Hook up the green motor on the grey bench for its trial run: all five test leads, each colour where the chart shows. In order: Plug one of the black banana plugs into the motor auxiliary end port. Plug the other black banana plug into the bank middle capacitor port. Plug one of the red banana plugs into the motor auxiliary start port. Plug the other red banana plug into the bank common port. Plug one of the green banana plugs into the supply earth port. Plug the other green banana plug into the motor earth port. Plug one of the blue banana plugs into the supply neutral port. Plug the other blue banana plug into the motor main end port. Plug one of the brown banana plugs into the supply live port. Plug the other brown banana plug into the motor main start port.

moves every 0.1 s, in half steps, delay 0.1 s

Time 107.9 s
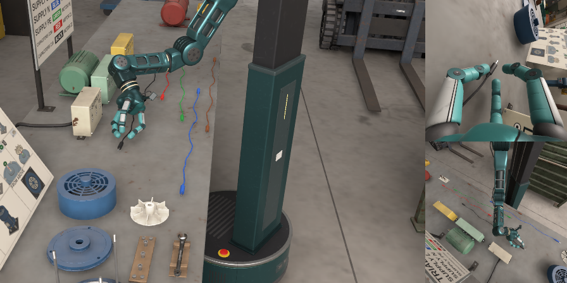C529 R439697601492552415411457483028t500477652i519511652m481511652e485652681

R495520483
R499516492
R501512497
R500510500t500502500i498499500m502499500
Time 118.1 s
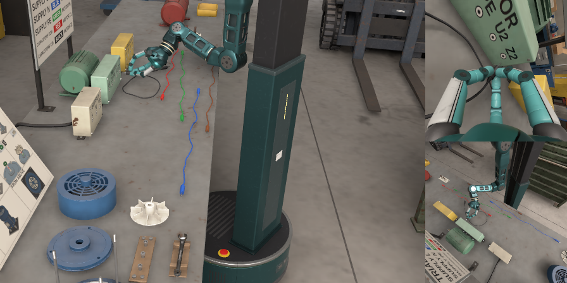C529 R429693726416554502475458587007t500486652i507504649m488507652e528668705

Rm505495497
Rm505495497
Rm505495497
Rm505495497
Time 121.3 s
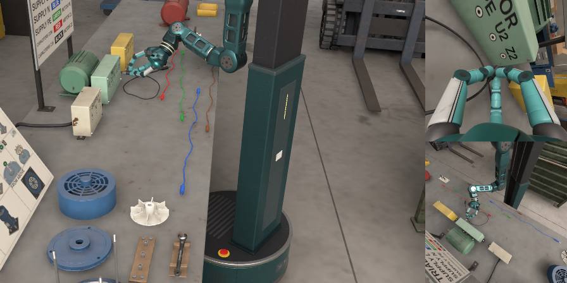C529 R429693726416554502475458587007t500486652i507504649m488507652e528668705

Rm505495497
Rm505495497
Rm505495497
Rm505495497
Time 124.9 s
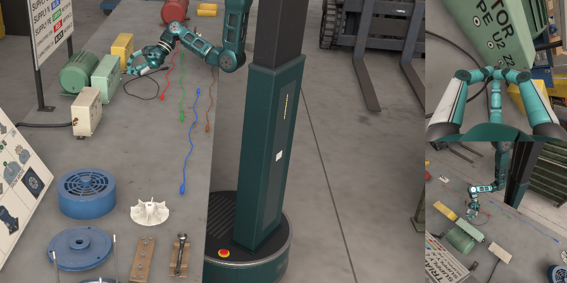C529 R427691723416553502476458587002t500487652i502501646m488507651e527668706

R505496496t500507496i501500500m509492494
Rt500506497i502501501m508493495
R500498500m508493496
R496500499t500505498i504502502m505495497
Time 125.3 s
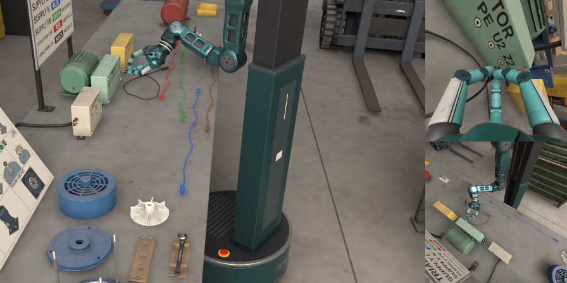C529 R427690723415553502476458587004t500486652i503502647m488507651e528668706

R492500501t500504498i504502502m504495497
R492500501i503502502m505495497
R494500500m505495497
R496500499m505495497
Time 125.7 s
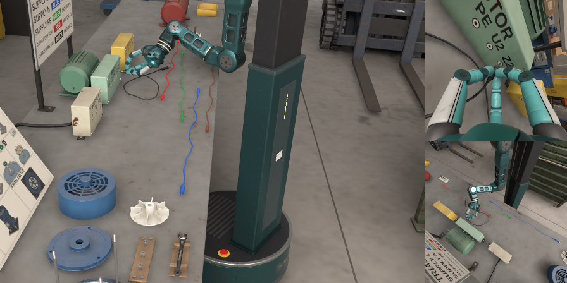C529 R426691723415553502476458587007t500486652i506504649m488507652e527668706

Rm505495497
Rm505495497
Rm505495497
Rm505495497
R498500501t500505498i499500500m505495497
R496500501m505495497
R494500500m505495497
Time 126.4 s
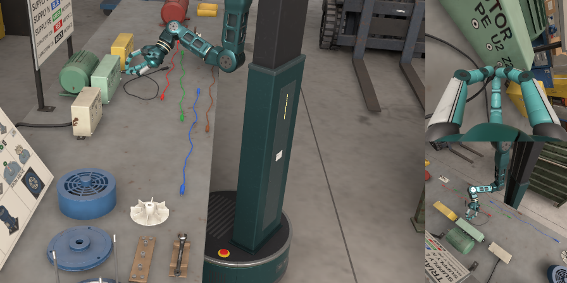C529 R426691723415553502476458587007t500486652i506504649m488507652e526668707

R492500501i499499499m506494496
R492500501t500507497i497498498m508493495
R490500501t500508496i496497497m509492494
R490502501t500509496i495497497m510491494
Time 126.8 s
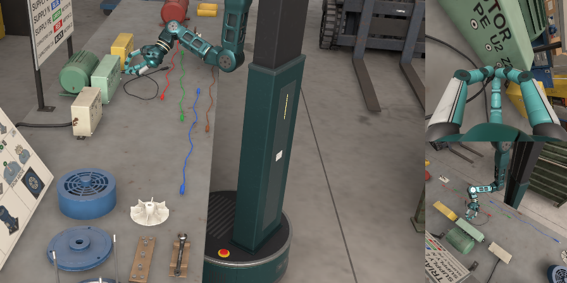C529 R425690723416554502476458587005t500486652i504503648m488507651e525668707

R488500502t500511495i495497497m512490493
R490500501i495497497m513490493
R492500501t500510495m512491493
R492500501t500504498i499499499m505496497
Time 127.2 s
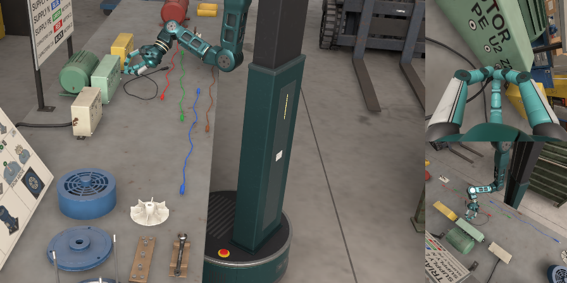C529 R424691723416554502475458587002t500487652i502501646m489507651e525668707

Rt500499500i501500500m500500499
Rt500499500i501501500m499501500
Rt500498500i502501501m499501500
Rt500498500i503502501m498501500
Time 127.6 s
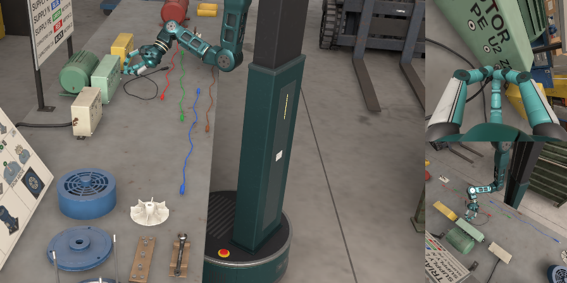C529 R423691723416553502476458587005t500485652i502501646m487507651e524668708

Rt500498500m498501500
Rm498501500
Rt500499500i504502501
R504504501500500506500t500499500i507504503
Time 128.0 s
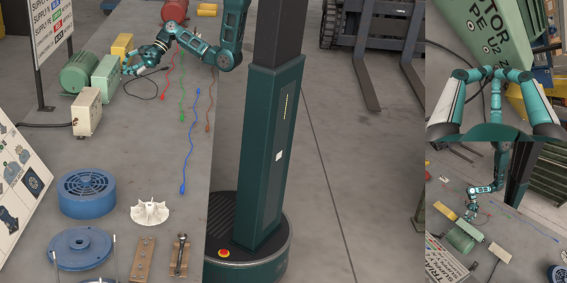C529 R423691723415553502476458587009t500483652i505503647m485508651e524668708

R509508501499500517500t500498500i509505504m499501501
R511510501500500525500i508504504
R508512499501502529500
R506514500501502531500i503502501
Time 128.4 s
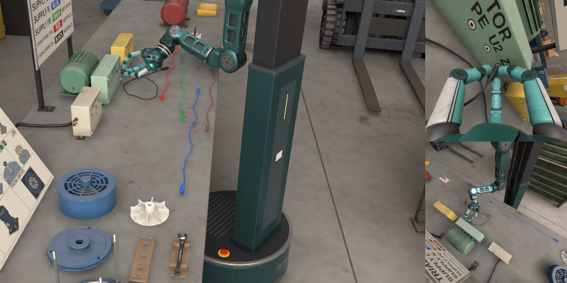C529 R424692723410544502480456587018t500482652i513507651m484509652e529668705

R506514500501500529500t500500501i502501501
R505510503502500520500
hold
hold
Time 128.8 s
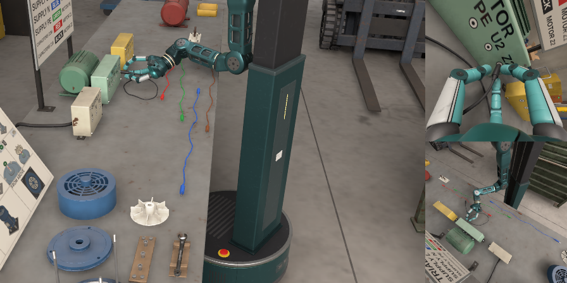C529 R425694723403525503490452587020t500481653i516509652m484509652e534667701

Rt500502500i499499500
Rt500506500i496498500m504498500
hold
Rt500506500i496497500m504498500
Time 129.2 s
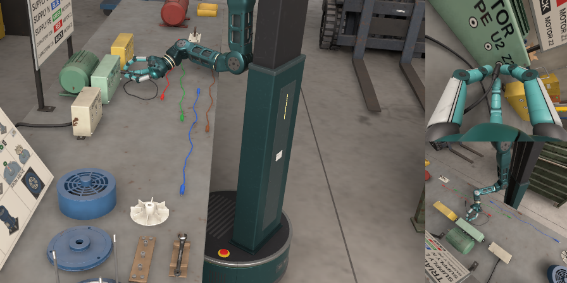C529 R425694723403524503491451587016t500485653i514508653m485508652e535667701

R500498500t500501500i495497500m504498500
Rt500500499i500500499m504498500
Ri500500499m504497500
Rt500505498i495497497m503498498
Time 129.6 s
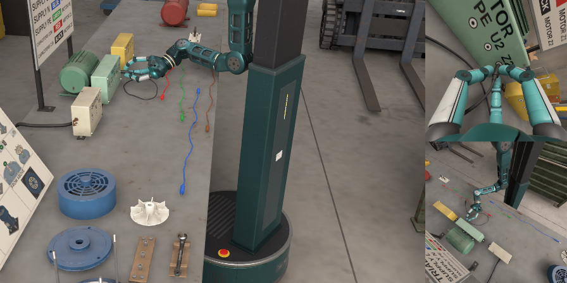C529 R425694723403524503491451587011t500486653i513507653m489506653e535667701

Rt500514494i484490491m512493492
Rt500519490i477486485m519489486
Rt500519490i477486485m520488486
hold
hold
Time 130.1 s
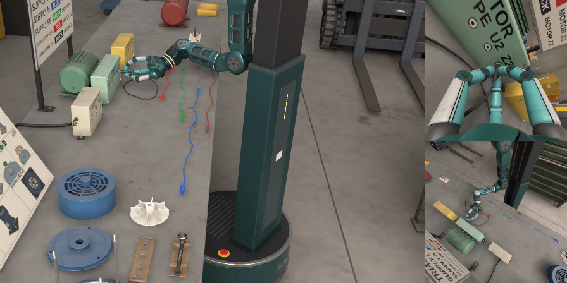C529 R425694723403524503491451587007t500488652i511506652m491505652e535667701

hold
R500500500
R496500501
R490500501
R485500500t500519489i476485484m522488484
R482500502t500522487i473484481m525486481
R476500503t500524485i470483477m527484478
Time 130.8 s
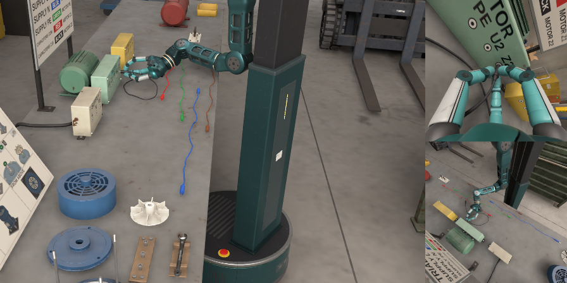C529 R424694723403524503490452587007t500488652i511506652m491505651e534667702

R473500502
R470502503
R471500503
R470500503
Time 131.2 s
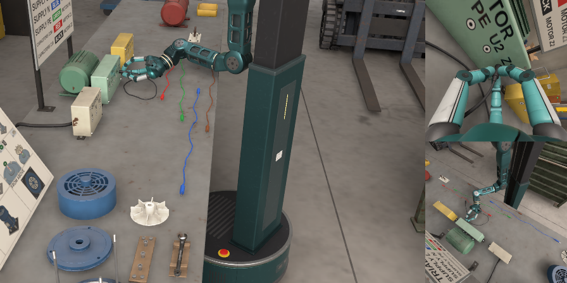C529 R423694723403525503490452587006t500489652i511506651m491505651e532668703

hold
R480500502
R492500502
R499500503
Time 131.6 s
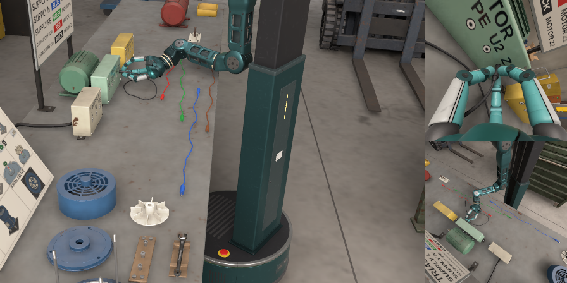C529 R423694723403524503490452587006t500489652i511506651m491505651e533667703

R503500501
R504500501
Ri471483478m526485479
Rt500523486i472484479m525485480
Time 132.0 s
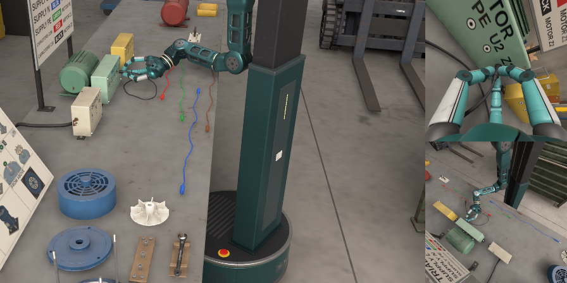C529 R423694723403524503491451587006t500488652i511506652m491505651e533667702

Rt500524485i470483477m527484478
hold
R503500501t500520488i475485482m522487483
R501500502t500506495i489494493m508495493
Rt500494500i504502500m494503500
R500500500t500491500i508504500m491505501
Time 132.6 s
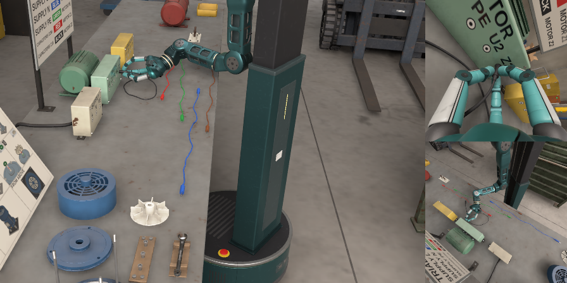C529 R423694723403524503491451587008t500487652i511507652m490506651e533667702

R500498500t500491501i508505501m490506502
R502492499m493504502
R504484501t500499501i502501501m498501501
R508478499t500501500
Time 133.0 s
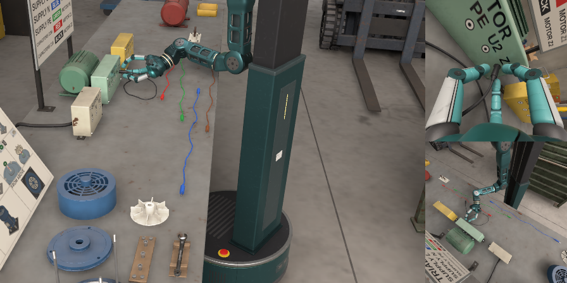C529 R424692723403524503491452587028t500478653i519511652m481511653e534667702

R515470495t500503499i497498499m504498499
R522462491t500502500i499499500m501499500
R523466486499504498500t500503499i497498499m503498499
R519474481498506494500t500500501i500500501m499500500
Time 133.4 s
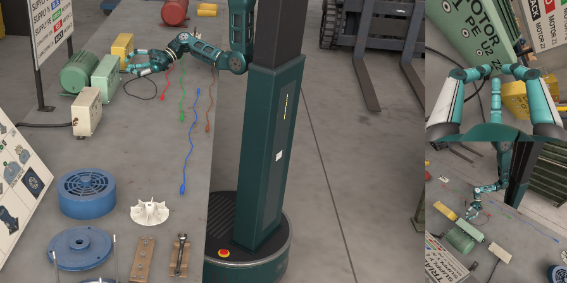C529 R428685722403525504491452587023t500481652i517510652m483510652e538667699

R515480474498508486500t500499500m499500500
R514484470497510478500t500499500m499500500
R511488467495512472500
R508492466493514471500i500500499
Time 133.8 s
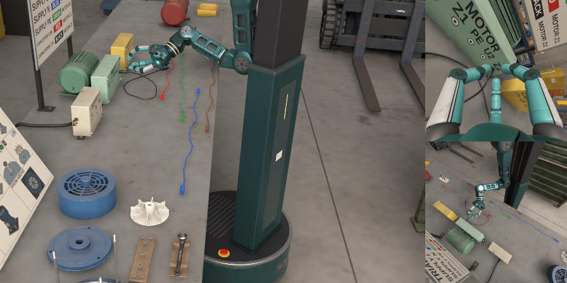C529 R431682716408537510491454589023t500480652i518510653m483510652e541666699

R508494464493518473500
R507496462493520477500
R505498463493522485500
R506500465496524493500
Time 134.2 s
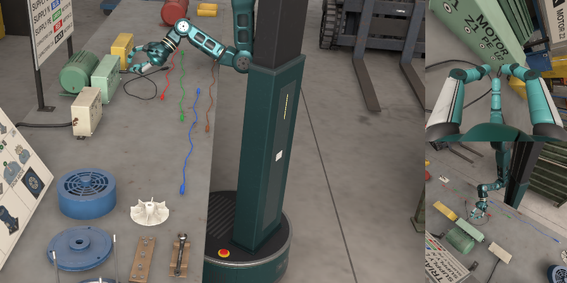C529 R433681709418554520496460592023t500480652i517510652m483510652e540667704

R508502464498526501500
R507504462502526508500
R507504462504528513500
R507502462507530515500
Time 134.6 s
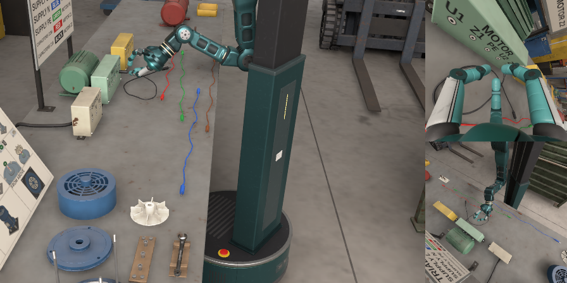C529 R434682701423553536515460590023t500480652i517510652m483510652e541666709

R507500462506530511500
R504500465504528507500
R504500472501526504500
R504500478499522498500
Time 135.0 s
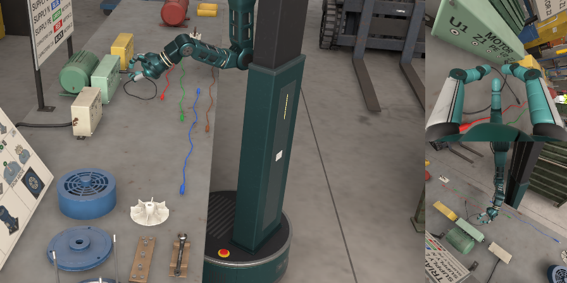C529 R435681693430545556539459582023t500480652i517510652m483510652e534667712

R502500487499514496500
R501500496
hold
hold
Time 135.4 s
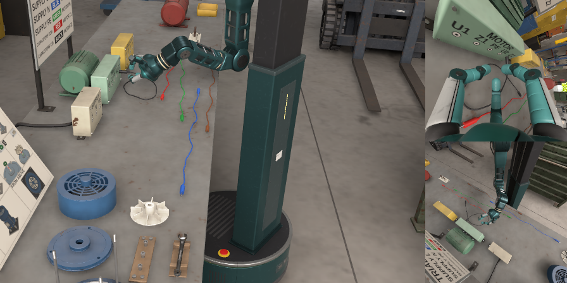C529 R436681691435547560544458580023t500480652i517510652m483510652e531668709

B499500499
B493500496
B482500492
B471500487
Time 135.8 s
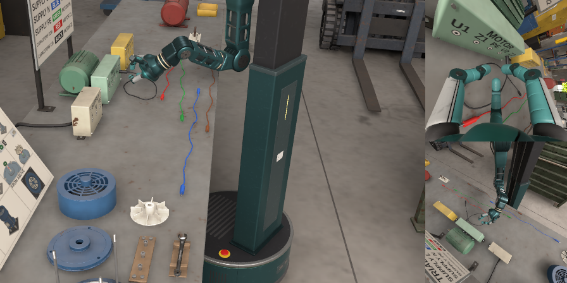C529 R437682691435547560544458580023t500480652i517510652m483510652e532668709

R509496495501500502500 B461501481
B452501476
R504498499 B445501475
B440501472
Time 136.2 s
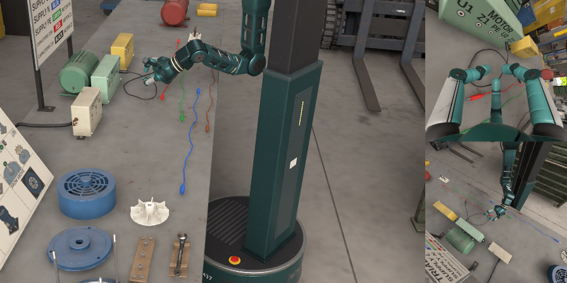C529 R455681685439546564550459576023t500480652i517510652m483510652e551668696

B436502469
B434502469
B434502470
B437502471
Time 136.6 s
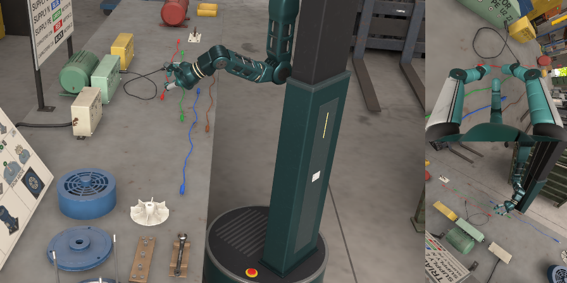C529 R474681677445546569556459572023t500480652i517510652m483510652e568668682

B441502473
B448501476
B455501480
R497502502 B464501483
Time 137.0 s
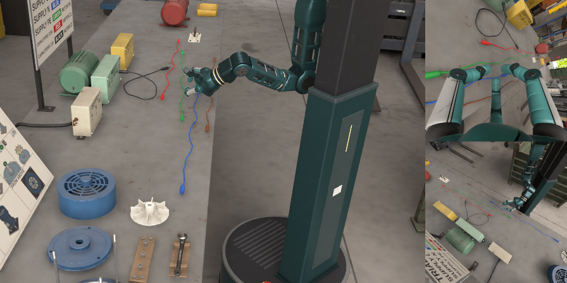C529 R494681666451546574562459567023t500480652i517510652m483510652e591668661

B474501488
B485500494
B497500499
B508500498
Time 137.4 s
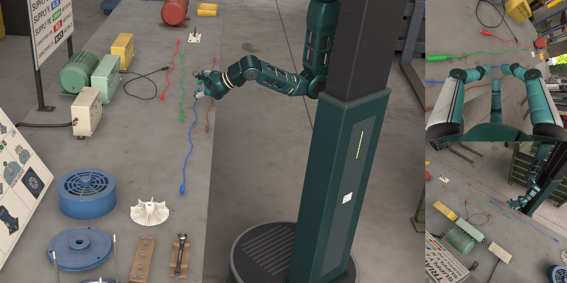C529 R500681663453546575564459565023t500480652i517510652m483510652e596668655

B519500494
B530500490
B539500487
B548500485
